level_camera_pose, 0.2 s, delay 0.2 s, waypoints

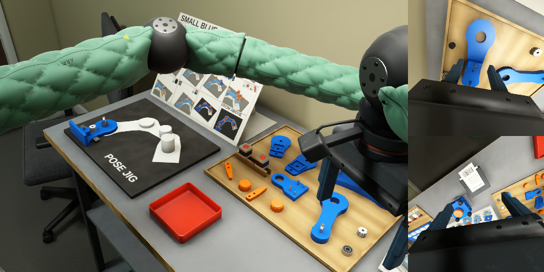R 196 364 325, 0 100 0, -42 0 91, 110. L 404 606 687, 0 100 -1, -68 -1 -73, 56. Base. Camera 663, 0 58 81, 100 -1 0
R549591331500600500458500591110 L601651422500600499432499427056 B500500500

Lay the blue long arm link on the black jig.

L601652422500600500432500427056
